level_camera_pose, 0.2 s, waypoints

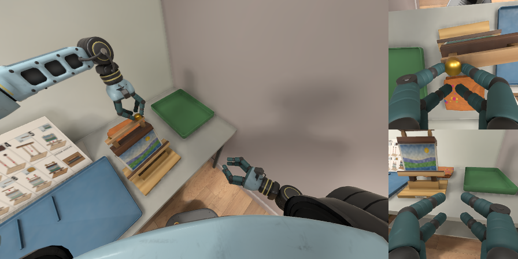R 141 530 199, -78 21 59, 61 0 80, 22, tips 19 -19 131, 19 19 131, -19 19 131, -19 -19 131. L -237 379 359, 17 97 -14, -75 4 -66, 21, tips 18 18 130, 19 -19 131, -19 -9 128, -19 11 128. Base. Camera 696, 0 81 59, 100 0 0
R535632300422521559561500580022t500500500i500500500m500500500r500500500 L441595340517597486425504434021t500500500i500500500m500500500r500500500 B500500500

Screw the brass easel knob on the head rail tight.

Ri500500501r500501500 L441595340517597486425504434005t500471485i500542472m500532477r500468477
